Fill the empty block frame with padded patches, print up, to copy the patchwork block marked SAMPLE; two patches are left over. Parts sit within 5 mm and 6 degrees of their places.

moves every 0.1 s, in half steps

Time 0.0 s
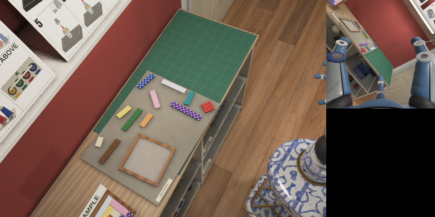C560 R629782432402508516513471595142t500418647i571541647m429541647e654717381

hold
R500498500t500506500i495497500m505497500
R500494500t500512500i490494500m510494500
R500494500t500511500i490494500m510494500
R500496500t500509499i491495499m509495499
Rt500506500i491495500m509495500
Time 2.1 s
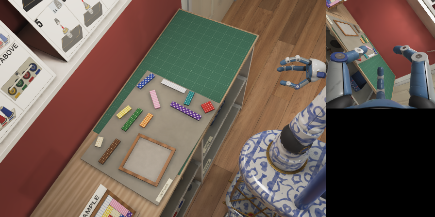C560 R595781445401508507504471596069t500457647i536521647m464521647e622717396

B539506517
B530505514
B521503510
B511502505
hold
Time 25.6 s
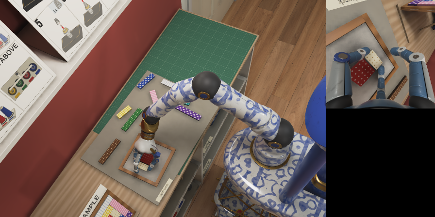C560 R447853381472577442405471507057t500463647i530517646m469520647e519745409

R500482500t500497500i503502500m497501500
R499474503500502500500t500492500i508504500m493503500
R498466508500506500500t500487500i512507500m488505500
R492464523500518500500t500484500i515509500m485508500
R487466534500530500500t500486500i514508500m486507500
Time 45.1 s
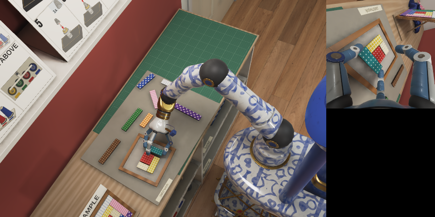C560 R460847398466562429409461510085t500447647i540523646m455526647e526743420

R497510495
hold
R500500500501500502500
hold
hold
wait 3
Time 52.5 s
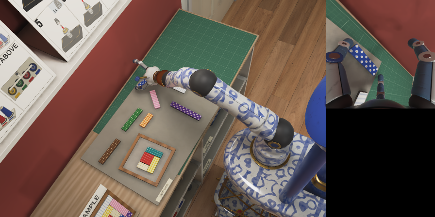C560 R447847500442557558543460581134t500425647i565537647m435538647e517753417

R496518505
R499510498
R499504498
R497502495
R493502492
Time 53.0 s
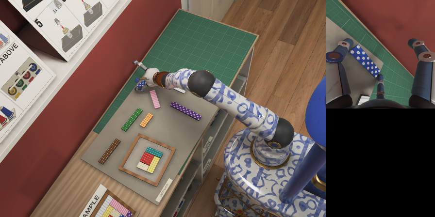C560 R446850499442557558543460581134t500425647i565537647m435538647e516755417

R494504494
R497504499
hold
Rt500500499
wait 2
R500504500t500505500i496498500m503497500
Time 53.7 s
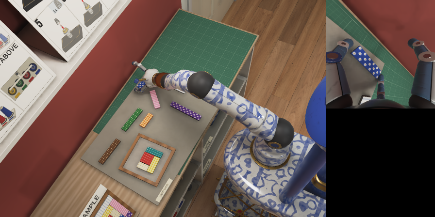C560 R446850499442557558543460581134t500425646i565537647m436539647e515756416

R500506500
R500506500i496498500m503496500
R498506501t500503500i496498500m503496500
R501506502m503496500
Rt500502500
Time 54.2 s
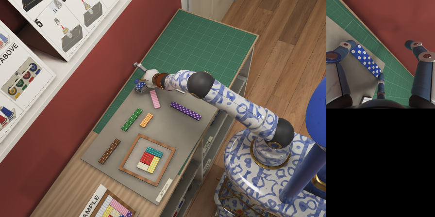C560 R445851499442557558543461581122t500431646i559534647m441536647e515756417

R501504502t500501501i497498501m502497501
Ri497498501m502497501
Rt500502501i496498501m503496501
hold
Rt500502500i498499500
R501494502
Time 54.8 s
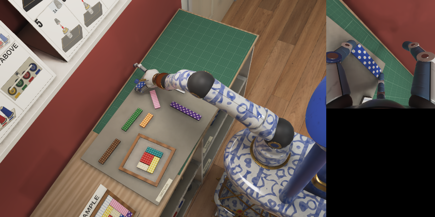C560 R446851499442557558543461582116t500431647i554532648m443535647e515756417

R501484497
R498468479502498499500
R496462454502496499500
R496462429500494500500i501500499m501498500
R495470412500492500500t500501500i501501499e506460435
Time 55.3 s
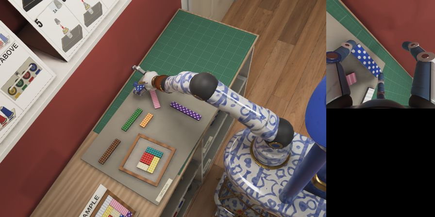C560 R445843488440557556540460583117t500431647i554531647m442535647e517749410

R496478400500490500500i502501499e504466427
R494486396501490497500
R494492396501490497500
R494494396500490500500m501499500
R494494396500490500500t500501500
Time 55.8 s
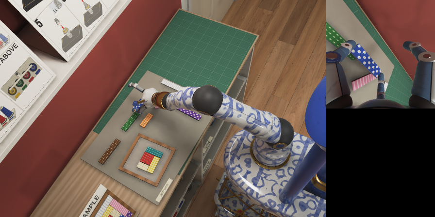C560 R444840460435557551532460586118t500431646i556532647m442535647e519741392

R494498396500490500500
R494500396502490499500
R494500396501490497500
R494502396499490498500e512496430
R495504398500490500500
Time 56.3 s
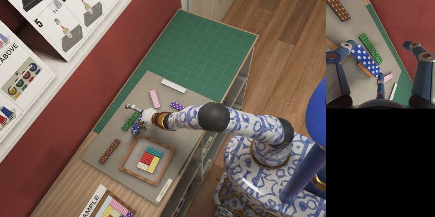C560 R442840433431557544523460588118t500431646i556532647m442535647e522739375

R495508398500490500500
R494510396500490500500
R496512400502490499500
R496514404502490499500
R496518420500492500500
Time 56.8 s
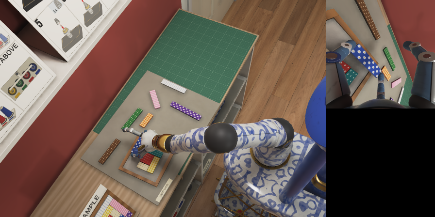C560 R441843406428557539515459590118t500431646i556532647m442535647e526740358

R496520438500494500500
R497520461500496500500
R498516480
R501508493
hold
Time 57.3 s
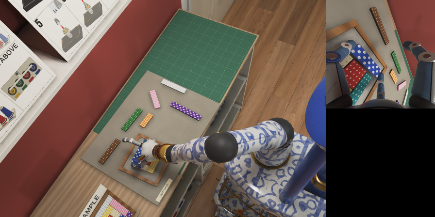C560 R441847399427557537513459590118t500431646i556532647m442535647e526744352

R500500500
hold
hold
hold
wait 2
R499500498496500502500
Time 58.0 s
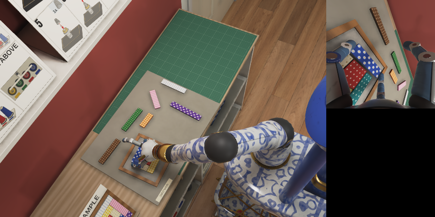C560 R441847399427557537513459590118t500431646i556532647m442535647e526744352

R497500495493498504500
R499504494
R501508497e497506495
R502508499
R502504499
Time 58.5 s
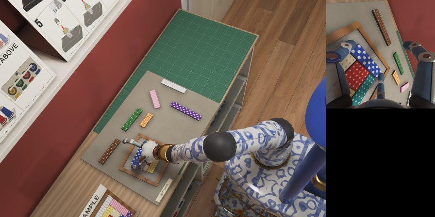C560 R440848398426557534513462592118t500431646i556532647m442535647e525744353

R503504501
R502506499
R500506500
R500504500
hold
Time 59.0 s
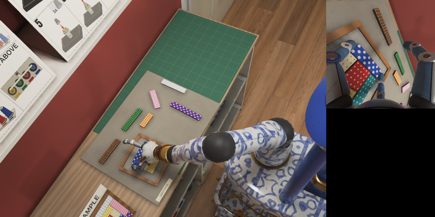C560 R441850398426557534513462592118t500431646i556532647m442535647e524745353

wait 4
R500500500
hold
hold
Rt500501500m500499500
R500498500t500499500m500499500
R500496500i501501500m499500500
R500494500t500498500i502501500m498501500
R501488502t500498500i503502500m497502500
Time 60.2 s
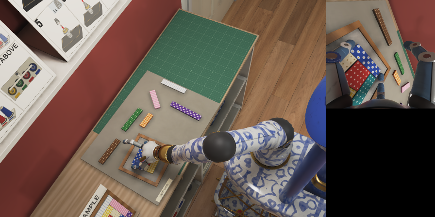C560 R441849398426557534513462592121t500429646i557533647m441535647e525745353

R501482502t500496500i505503500m496502500
R500472504t500495500i508504500m495503500
R502466512500498500500t500497500m496501500
R510460540500488500500i504502500
R520460571500480500500
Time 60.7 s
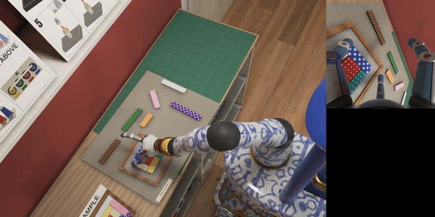C560 R442841403424557531508461592134t500424646i565537647m435538647e528738359

R526468595500472500500
R529478605500468500500
R530488606500468500500e509482629
R532494610499468498500e507494619
R532498610497466499500e506506613
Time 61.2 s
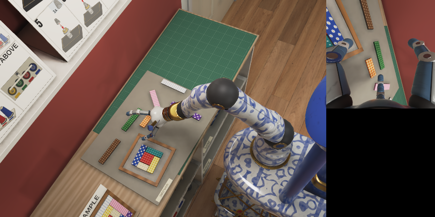C560 R449836431419557511484460590134t500425646i565537647m435537647e530731391

R533502612498466501500
R533506612500466500500
R533508612500468500500
R534512609500468500500e492548591
R533516603500470500500e488556584
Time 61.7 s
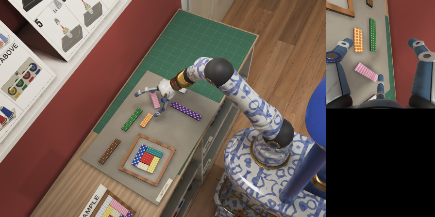C560 R458839459419558488458459581134t500425646i565537647m435537647e529738417

R527518588500474500500
R521520568500480500500
R515518544500488500500
R508516523501494502500
R503510510
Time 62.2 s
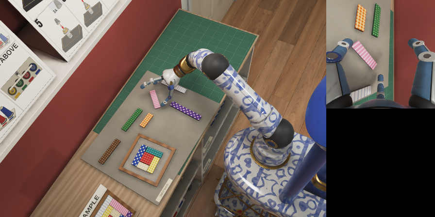C560 R462844471422558477448459575134t500425646i565537647m435537647e528749430

hold
hold
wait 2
R500498500
R498498501
hold
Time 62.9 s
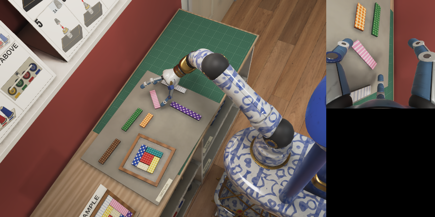C560 R462843472421557477448459575134t500425646i565537647m435537647e528750431

hold
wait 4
R493502495497500499500
R483508489497502499500
R478520489
R481530490
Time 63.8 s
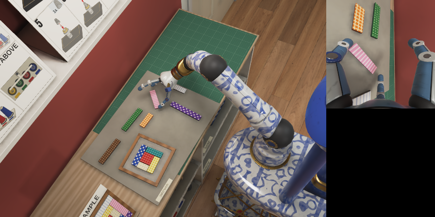C560 R458846470421558477449460576134t500425646i565537647m435537647e526751430

R490528494
R496518497
R500512500
R500508500
R500504500
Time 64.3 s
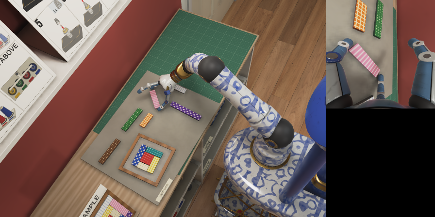C560 R457850469421557477449460576134t500425646i565537647m436538647e525754431

R500502500497500499500
R500502500
Rm498499500
R499502498500500500500t500505500i498499500m501497500
R499504498t500507500i496498500m503496500
R499504498501500502500i496498500
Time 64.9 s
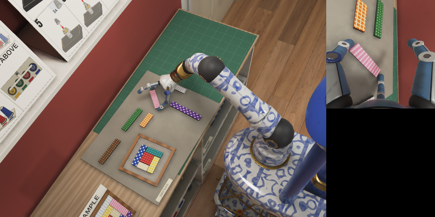C560 R457851469421558478449460576129t500429646i563536647m438538647e525754431

R501504497i496498500m503496500
R500504500500500500500t500501500i497498500m502497500
R500504500t500501500
Rt500499501i497498501m503497501
hold
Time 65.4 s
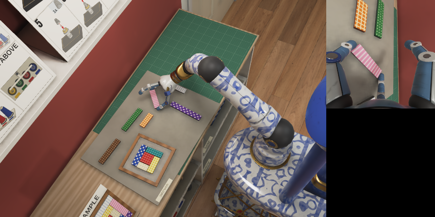C560 R457851469421557478449459576120t500432646i559534647m441536646e524755432

Rt500501501i496498501m504495501
hold
hold
R499492498
R499480494502498499500
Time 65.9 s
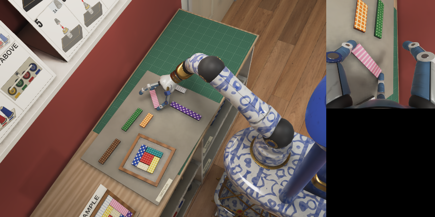C560 R457850469421558477449460576117t500432647i555532648m442535647e525754432

R496466475501492502500
R492460452501488502500
R487462425500482500500
R484468402500474500500
R483478393500472500500e491476455
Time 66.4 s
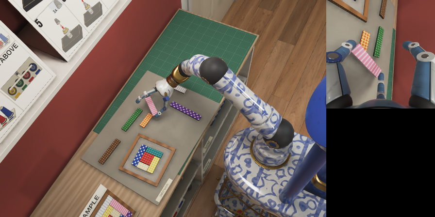C560 R455842454425557468440459568117t500431647i555532648m443535647e526746424

R482484391500470500500
R481488390499470498500
R483492389499470498500m502496500
R484496390498472501500
R482498391498472501500
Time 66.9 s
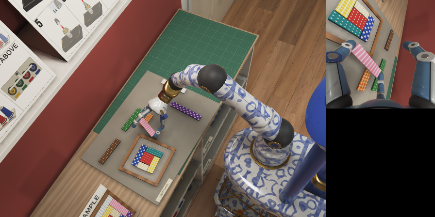C560 R451839421436557448423459549117t500431647i555532648m442534646e524742413

R482500391500470500500
R483500389500470500500t500502500i501500500m501498501
R483502389500470500500t500501500
R483506389500470500500i502501499
R482512391500472500500t500502500i500500499
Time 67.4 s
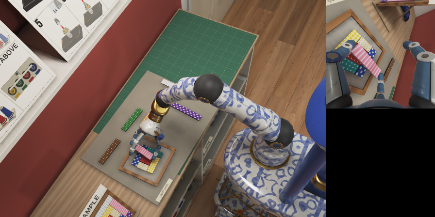C560 R446840392452558434413459527118t500431647i556532647m442534647e520742404

R483514398500474500500t500503500m503498500e475520461
R486516415498478501500t500505500i498499500m504497500e475522466
R491520432498482501500t500503500
R493520458500488500500i499500500m502497500
R498516479
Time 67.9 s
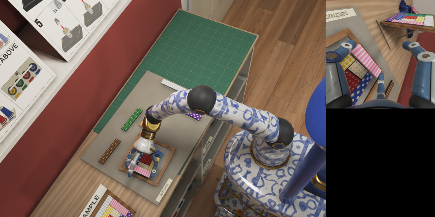C560 R444845374464558427410459512117t500431646i555531647m442534646e515747396

R500508491i501501500
Rt500502501
R500500500
Rm502498501
Rt500502500
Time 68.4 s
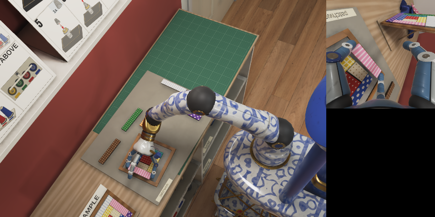C560 R444846373464558427410459513118t500431647i555532647m442534646e514748396

hold
Ri501500500m502498500
hold
hold
R497504504499500498500
R496508505
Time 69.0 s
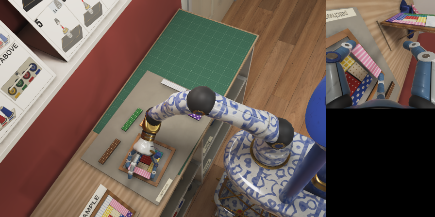C560 R444846373464558427410459513118t500431646i556532647m442535646e514748396

R497512504499500498500
R498510501
R500508500
hold
R502502504
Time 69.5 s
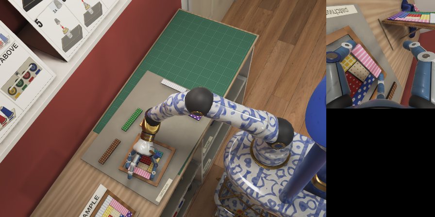C560 R443849373464558426409460513118t500431646i556532647m442535646e513750397

R503500505
R502502504
R501506502
hold
R500506500
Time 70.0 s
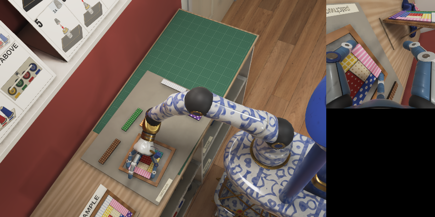C560 R444850374464558426409460513118t500431646i556532647m442535646e512751397

hold
hold
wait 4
R500498500t500501500m501499500
Rt500499500m500500501
R500496500m499500500
